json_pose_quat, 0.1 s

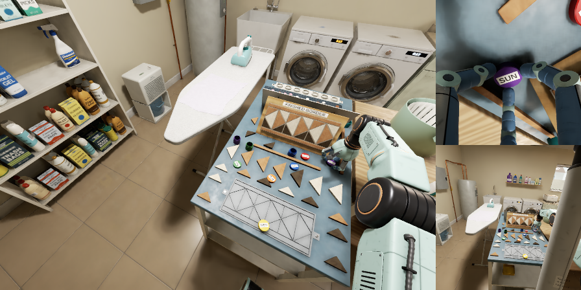R 701 89 18, 13 2 -99, 84 53 12, 35, tips 0 -27 146, 22 13 146, -21 12 146. Base. Camera 37 256 665, 51 38 -77, 60 -80 0
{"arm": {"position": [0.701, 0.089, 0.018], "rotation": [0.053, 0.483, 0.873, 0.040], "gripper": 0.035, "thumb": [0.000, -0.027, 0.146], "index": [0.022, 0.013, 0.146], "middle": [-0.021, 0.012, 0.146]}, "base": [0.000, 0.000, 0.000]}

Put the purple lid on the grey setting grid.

{"arm": {"position": [0.701, 0.089, 0.017], "rotation": [0.052, 0.483, 0.873, 0.039], "gripper": 0.017, "thumb": [0.000, -0.021, 0.145], "index": [0.016, 0.010, 0.144], "middle": [-0.016, 0.009, 0.144]}}
